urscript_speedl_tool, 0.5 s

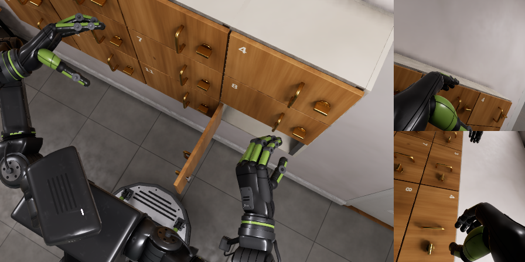R 150 685 166, 66 29 69, -60 -35 72, 30, tips 15 24 124, 21 69 125, 4 69 125, -12 70 122, -27 72 109. L -221 630 361, 95 25 -19, -28 42 -86, 96, tips 15 12 123, 21 -106 124, 4 -106 125, -13 -107 122, -28 -104 102. Camera 2163, -1 95 30, 100 1 0

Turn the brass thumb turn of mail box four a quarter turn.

speedl(in_tool([0.002, -0.022, 0.063, -0.08, -0.51, -1.08]), a=5) # right
rq_move(176) # right
set_thumb([0.000, 0.000, 0.000]) # right
set_index([0.000, 0.000, 0.000]) # right
set_middle([0.000, 0.000, 0.000]) # right
set_ring([0.000, 0.000, 0.000]) # right
set_little([0.000, 0.000, 0.000]) # right
speedl(in_tool([0.000, -0.001, 0.000, 0.00, 0.00, 0.00]), a=5) # left
rq_move(0) # left
set_thumb([0.000, 0.000, 0.000]) # left
set_index([0.000, 0.000, 0.000]) # left
set_middle([0.000, 0.000, 0.000]) # left
set_ring([0.000, 0.000, 0.000]) # left
set_little([0.000, 0.000, 0.000]) # left
